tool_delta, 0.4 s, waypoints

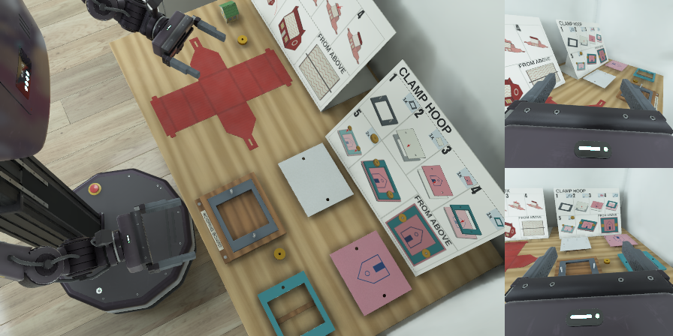R -123 936 216, 95 10 30, 31 -9 -95, 110. L -84 936 638, 87 7 -48, -48 -3 -88, 110. Base. Camera 1134, 2 94 35, 100 -2 0

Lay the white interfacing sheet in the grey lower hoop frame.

R415492508500500500500 L414498506500500500500
